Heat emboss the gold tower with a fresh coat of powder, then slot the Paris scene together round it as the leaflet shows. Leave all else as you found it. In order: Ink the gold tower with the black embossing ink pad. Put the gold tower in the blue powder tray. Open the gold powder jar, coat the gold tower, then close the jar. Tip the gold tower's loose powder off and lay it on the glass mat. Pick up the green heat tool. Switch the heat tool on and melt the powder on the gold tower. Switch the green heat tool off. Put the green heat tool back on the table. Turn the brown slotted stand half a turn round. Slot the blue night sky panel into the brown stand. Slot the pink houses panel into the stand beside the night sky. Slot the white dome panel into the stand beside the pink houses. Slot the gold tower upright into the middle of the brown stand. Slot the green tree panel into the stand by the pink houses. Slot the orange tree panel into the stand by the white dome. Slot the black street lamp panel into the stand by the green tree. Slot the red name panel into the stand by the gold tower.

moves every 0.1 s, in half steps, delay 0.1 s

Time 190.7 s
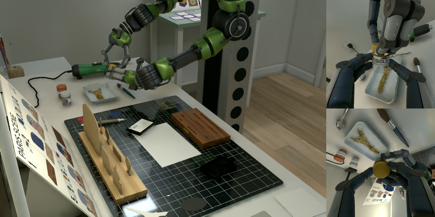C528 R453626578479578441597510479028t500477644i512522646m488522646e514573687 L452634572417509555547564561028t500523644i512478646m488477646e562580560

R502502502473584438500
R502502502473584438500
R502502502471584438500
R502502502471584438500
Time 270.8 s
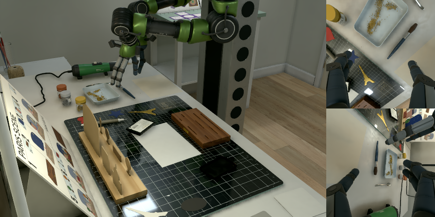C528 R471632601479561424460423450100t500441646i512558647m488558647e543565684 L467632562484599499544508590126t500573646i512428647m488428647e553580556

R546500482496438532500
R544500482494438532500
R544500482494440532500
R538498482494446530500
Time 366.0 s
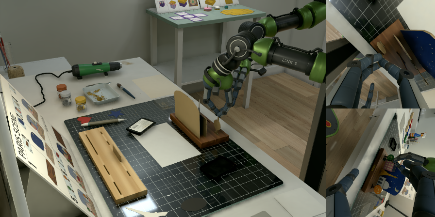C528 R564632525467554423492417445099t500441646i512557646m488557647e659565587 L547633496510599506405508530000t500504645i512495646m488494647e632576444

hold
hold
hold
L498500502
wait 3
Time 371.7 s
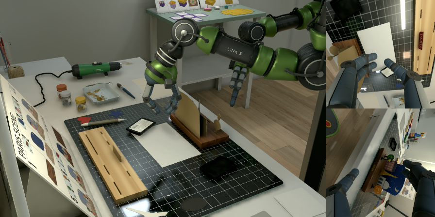C528 R564632525467554423492417445099t500441646i512557646m488557647e659565587 L500622476504600503402505479015t500517645i512484647m488484647e600580461

L373560445496462506500
L378562447496468506500
L392558453496476506500
L412550463496484504500
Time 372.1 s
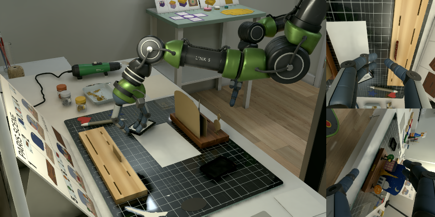C528 R564632525467554423492417445099t500441646i512557646m488557647e659565587 L478632466502600501409502458015t500517645i512484647m488484647e581576462

L446534477
hold
hold
hold
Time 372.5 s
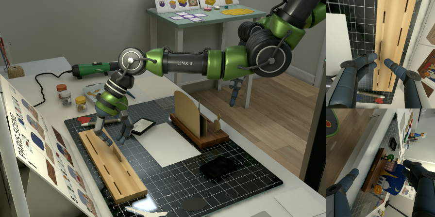C528 R564632525467554423492417445099t500441646i512557646m488557647e659565587 L468638462501600500411501454015t500517645i512484647m488484647e569572463

hold
hold
hold
L500518502
L502534502t500496500i500504500m500505500
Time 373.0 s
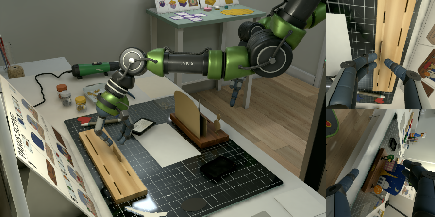C528 R564632525467554423492417445099t500441646i512557646m488557647e659565587 L468638462501600500411500454015t500517645i512484647m488484647e569572463

L502544502t500495500i500505500m500506500
L502540500t500495500i500505500
L502528500t500495500i500505500m500506500
L502516500t500495500i500505500m500506500
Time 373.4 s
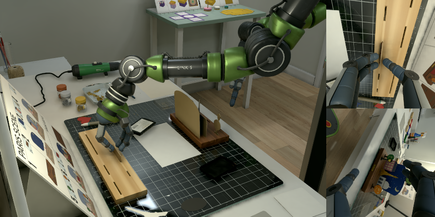C528 R564632525467554423492417445099t500441646i512557646m488557647e659565587 L468644463501600500411501454007t500513646i512488647m488489647e568572463

Lt500495500i500505500m500506500
Lt500497500i500505500m500502500
Lt500497498i500502499m500503498
Lt500494497i500503498m500506497
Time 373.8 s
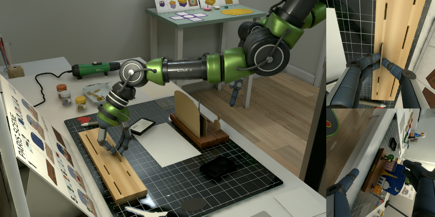C528 R564632525467554423492417445099t500441646i512557646m488557647e659565587 L468646463500600500411500454000t500509646i512492647m488493648e568572463

L500496500t500491496i500505497m500508496
L500490500t500492496
L502470500t500492496i500506497
L502446498m500508497
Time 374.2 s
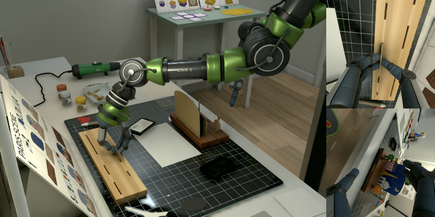C528 R564632525468554423492417445099t500441646i512557646m488557647e659565587 L468646463501600500411500454000t500508645i512493646m488493647e568572463

L502412498
L502386498
L504366502
L510360508
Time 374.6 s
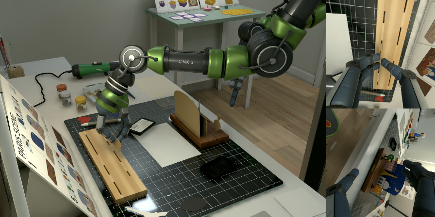C528 R564632525467554423492417445099t500441646i512557646m488557647e659565587 L468633463500600500411500454000t500508645i512493646m488494647e570573463

L530376524502500498500
L554402541502500496500
L583440563502500494500
L605468579502500494500
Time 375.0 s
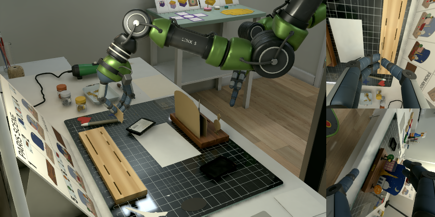C528 R564632525468554423492417445099t500441646i512557646m488557647e659565587 L472612466500600500411500454000t500508645i512493646m488494647e572573463

L619490591502500494500
L623498593
L623500595502500494500
L623500595
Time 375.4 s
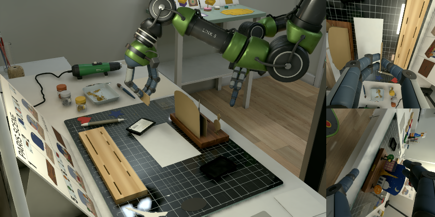C528 R564632525467554423492417445099t500441646i512557646m488557647e659565587 L491608481503600501411503454000t500508645i512493646m488494647e584577465

L623502595504500494500
L625502595
L625502593504500494500
L623506593502500494500
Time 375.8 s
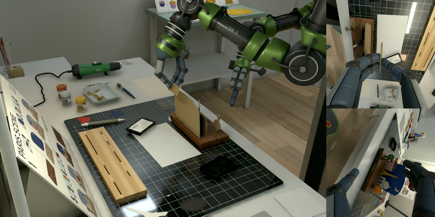C528 R564632525467554423492417445099t500441646i512557646m488557647e659565587 L512608497505600503411505454000t500508645i512493646m488494647e596579465

L613522585502500494500
L599544575502500494500
L571578555
L546608534504500496500
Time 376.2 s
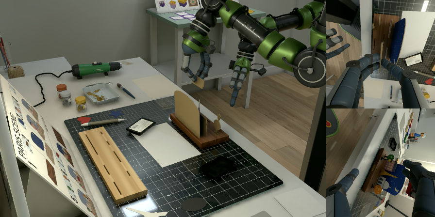C528 R564632525467554423492417445099t500441646i512557646m488557647e659565587 L531611512507600503411508454000t500508645i512493646m488494647e603580463

L522628516504500496500
L510630506
L504608500
L504580498
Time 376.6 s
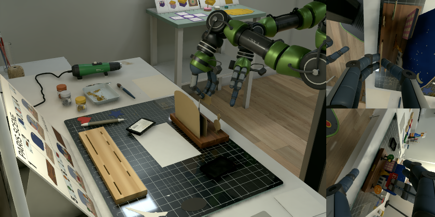C528 R564632525467554423492417445099t500441646i512557646m488557647e659565587 L537630517509599505412510454000t500508645i512493646m488494647e606580460

L502546498t500493497m500508496
hold
hold
hold
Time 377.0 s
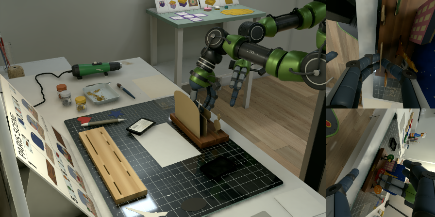C528 R564632525467554423492417445099t500441646i512557646m488557647e659565587 L537641517510599505412511454000t500508645i512493646m488494647e607580460

hold
hold
hold
L502498500
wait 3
L502502500500504500500
L504506500500506500500
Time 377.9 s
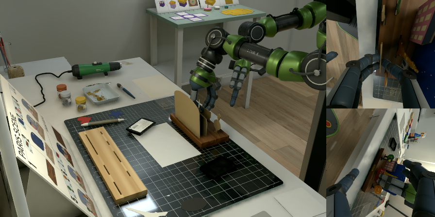C528 R564632525467554423492417445099t500441646i512557646m488557647e659565587 L537641517509599505412511454000t500508645i512493646m488494647e607580459

L506508500500510500500
L506508500500508500500
L504506500500506500500
hold
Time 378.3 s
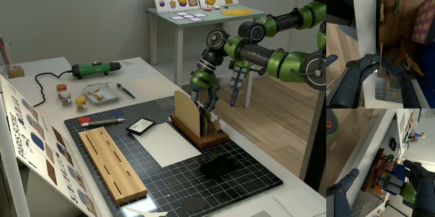C528 R564632525467554423492417445099t500441646i512557646m488557647e659565587 L538642517510599505410511459000t500508645i512493646m488494647e607580459

hold
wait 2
L502502500
L502506500
L500510500
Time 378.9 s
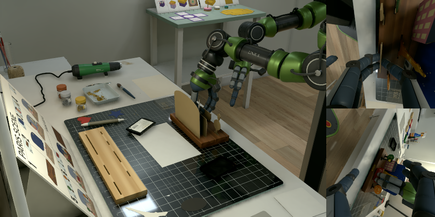C528 R564632525467554423492417445099t500441646i512557646m488557647e659565587 L538643517510599504409511459000t500508645i512493646m488494647e607580459

L500512500
L500512498
L502512498
hold
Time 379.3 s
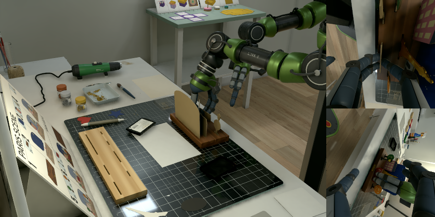C528 R564632525467554423492417445099t500441646i512557646m488557647e659565587 L538645518510599504409511459000t500508645i512493646m488494647e607580459

hold
L502504496
hold
hold
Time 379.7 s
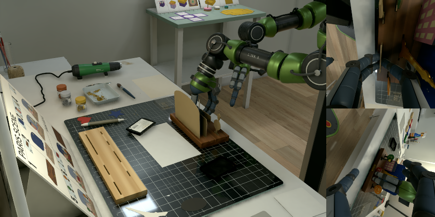C528 R564632525467554423492417445099t500441646i512557646m488557647e659565587 L538646517510599505409511459000t500508645i512493646m488494646e607580459

Lt500496499i500503499m500504498
Lt500501500i500501500m500500501
Lt500502500i500499500m500499500
Lt500503500i500497500m500497500
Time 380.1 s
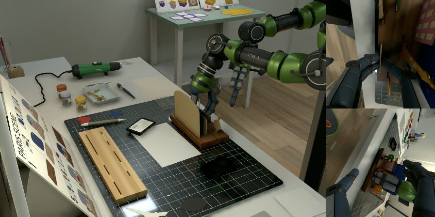C528 R564632525467554423492417445099t500441646i512557646m488557647e659565587 L538646517510599504409511459000t500509645i512492647m488493647e607580459

Lt500503500i500496500m500496500
Lt500505500i500495500m500493500
hold
hold
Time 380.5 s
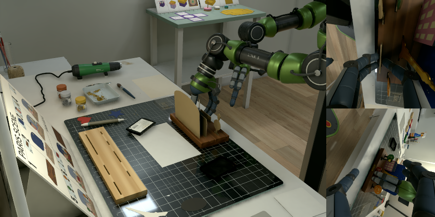C528 R564632525467554423492417445099t500441646i512557646m488557647e659565587 L538646517510599504409511459008t500513645i512488646m488488647e607580459

hold
Li500499500
hold
L500496500
L500488498
L500476498
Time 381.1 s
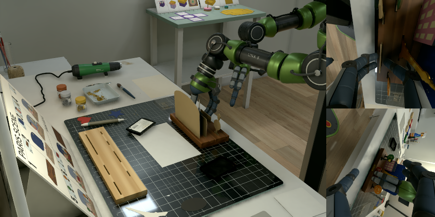C528 R564632525467554423492417445099t500441646i512557646m488557647e659565587 L538646517510599504409511459012t500515645i512486646m488486647e607580459

L504454494
L508428488
L518410476t500509500i500491500m500492499
L532404460
